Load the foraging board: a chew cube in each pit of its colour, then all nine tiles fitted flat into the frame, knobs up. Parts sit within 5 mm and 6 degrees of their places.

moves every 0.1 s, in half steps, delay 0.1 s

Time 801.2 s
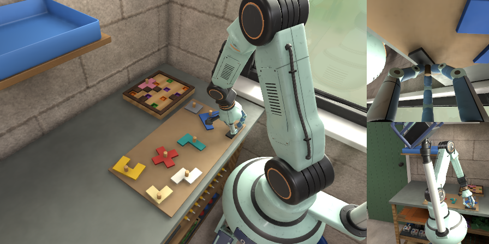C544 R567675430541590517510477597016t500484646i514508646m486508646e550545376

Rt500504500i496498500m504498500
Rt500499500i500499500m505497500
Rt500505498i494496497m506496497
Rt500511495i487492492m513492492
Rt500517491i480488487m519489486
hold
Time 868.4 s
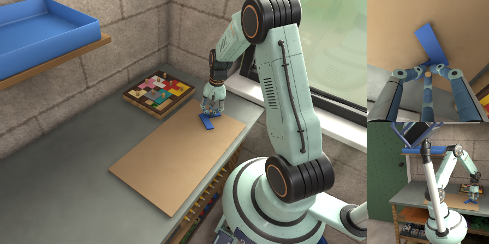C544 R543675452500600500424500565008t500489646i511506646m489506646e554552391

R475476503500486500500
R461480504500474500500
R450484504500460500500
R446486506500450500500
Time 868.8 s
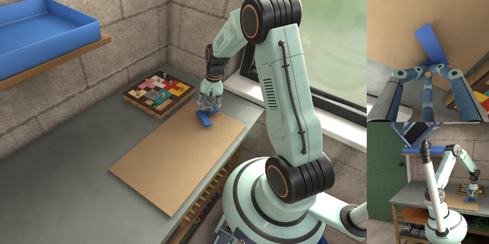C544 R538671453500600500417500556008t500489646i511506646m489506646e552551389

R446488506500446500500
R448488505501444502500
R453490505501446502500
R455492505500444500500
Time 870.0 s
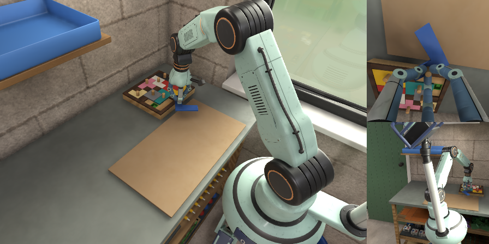C544 R507664456500600501420500439008t500489646i511506646m489506646e539557388

R453490505501444502500
R453490505501444502500
R452496504500448500500
R450500504500450500500
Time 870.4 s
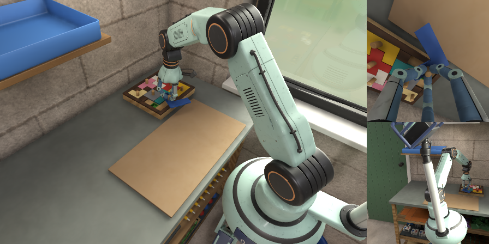C544 R497662457500600501453500412008t500489646i511506646m489506646e535561389

R451502506500456500500
R455506505500464500500i480490488
R459512505501476502500
R467516502501486502500
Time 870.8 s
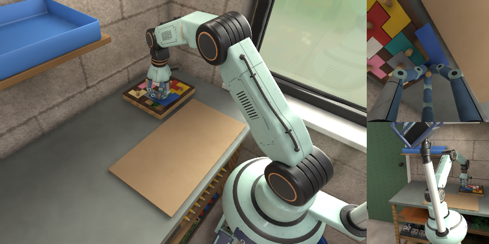C544 R486662459500600500484501401008t500489646i511506646m489506646e530567391

R479520502
R494522502
R500516500
R500508500
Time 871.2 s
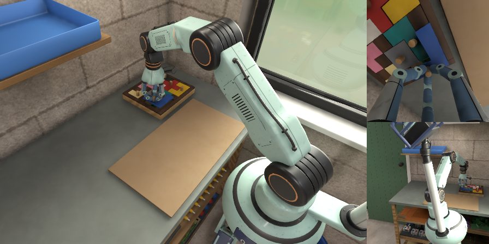C544 R481666459500600501491501400008t500489646i510506646m489506646e527571393

R500504500
hold
R500502500
hold
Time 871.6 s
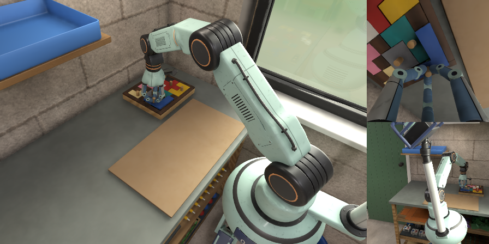C544 R481668459500600501491501400008t500489646i510506646m489506646e527571393

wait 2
R500502500499498498500
R501504502499498496500
R501504502499498496500
R502504499
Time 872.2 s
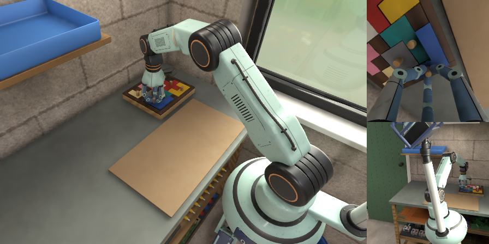C544 R482668459501600500491500400008t500489646i510506646m489506646e526572393

R502506499
R500506500
R500508500
R500508500
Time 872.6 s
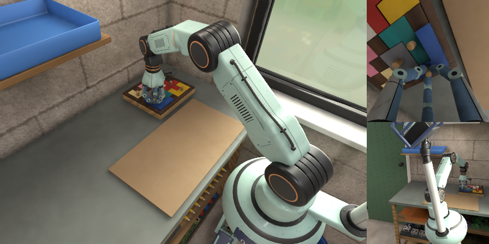C544 R482669459502600500492500400008t500489646i510506646m489506646e526573394

R499506498
R499504498
R500504500
hold
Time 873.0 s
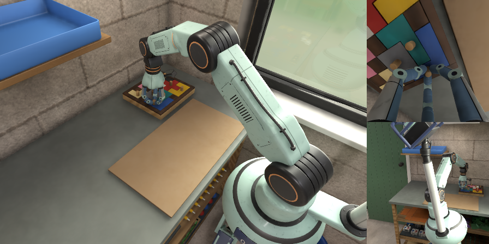C544 R482671459502600500492500400008t500489646i510506646m489506646e526573394

hold
R500500500
R500498500
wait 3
R500502500498500501500
R501504502496500501500
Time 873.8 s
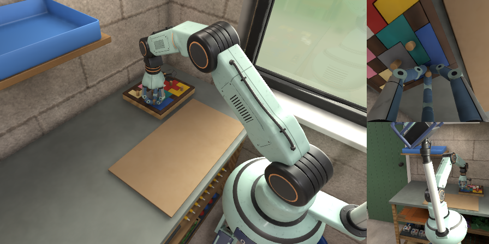C544 R482671459502600500492500400008t500489646i510506646m489506646e526573394

R501504502496500501500
Ri480489487
R500504500498500501500
hold
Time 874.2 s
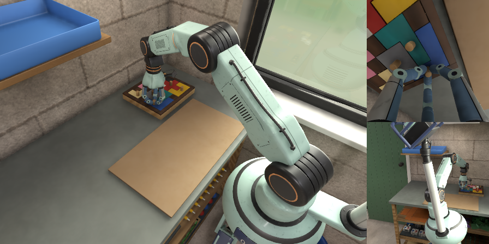C544 R482671459501600498492498400008t500489646i510506646m489506646e526574395

R501504502
hold
R501502502
R501496502
R500490500
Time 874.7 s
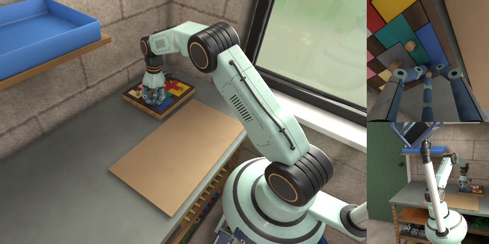C544 R482671459501600497492497400008t500489646i510506646m489506646e526574395

R500488500
R500492500
hold
R500498500
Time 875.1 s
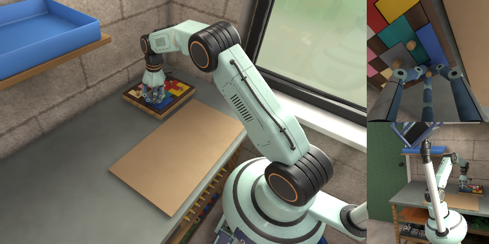C544 R482669459501600497492497400008t500489646i510506646m489506646e526574395

hold
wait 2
R500498500498500501500
R501494502496500501500
R501496502496500501500
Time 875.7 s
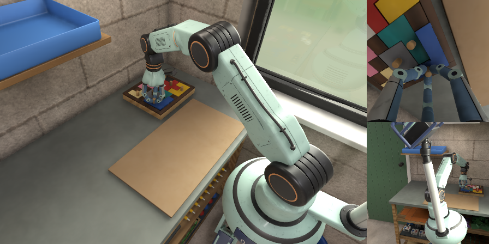C544 R482668459500600496492496400008t500489646i510506646m489506646e526574395

hold
R500504500
R500506500
R500508500
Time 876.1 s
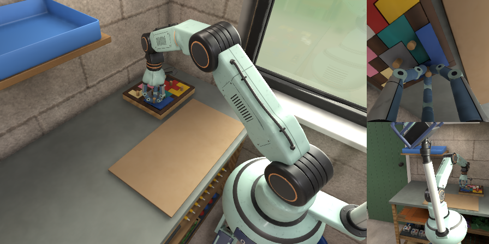C544 R482669460500600495492495400008t500489646i510506646m489506646e527574396

R500508500
R500508500
R500506500
R500504500
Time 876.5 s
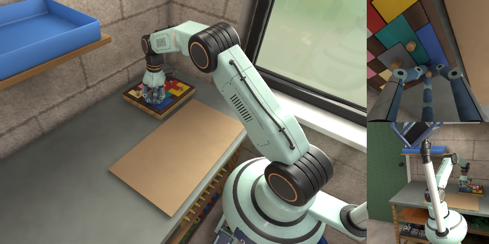C544 R482670460500600495492495400008t500489646i510506646m489506646e526575396

hold
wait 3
R500498500
hold
hold
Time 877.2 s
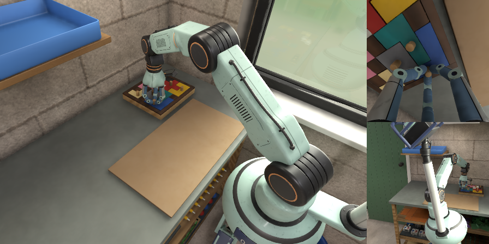C544 R482670460500600495492495400008t500489646i510506646m489506646e526575396

R500500500498500501500
R500502500
R500504500499500503500
R502504499498500505500
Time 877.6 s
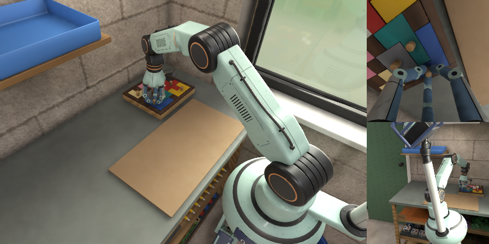C544 R482671460499600494492494400008t500489646i510506646m489506646e527575396

R502504499
hold
hold
R500496500
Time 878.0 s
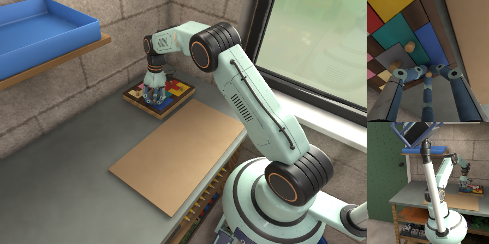C544 R482671459497600494492493401008t500489646i510506646m489506646e527575397

R500490500
R500488500
R500490500
hold
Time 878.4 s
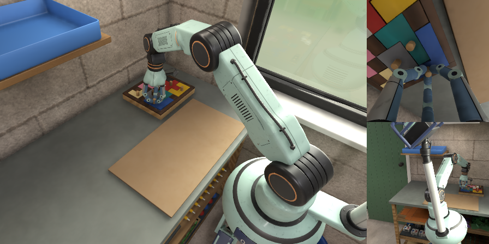C544 R482669459497600493492493401008t500489646i510506646m489506646e527574396

R500498500
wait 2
R500498500t500514493i480488486m519490488
R498496501499502498500
R498498501499502496500
R500506500
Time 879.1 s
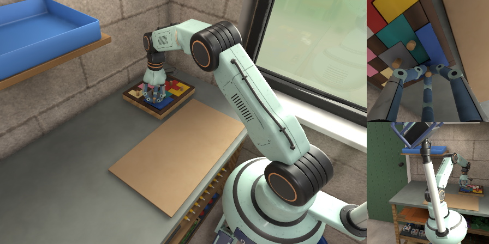C544 R482668460498600493492493401008t500489646i510506646m489506646e527574396

R500510500
R500510500
R500508500
R500506500
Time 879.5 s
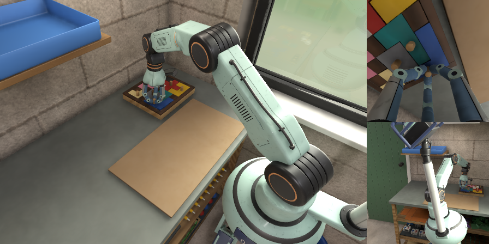C544 R482670460499600493491493401008t500489646i510506646m489506646e527575397

hold
hold
hold
hold
R498498501
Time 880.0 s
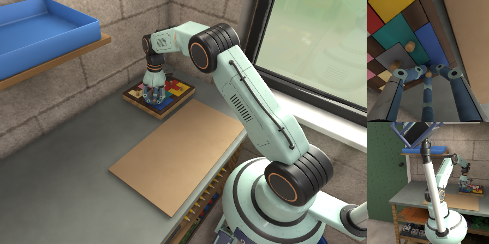C544 R482671460499600493491493401008t500489646i510506646m489506646e527576397

hold
hold
R500502500
R502504499500500504500
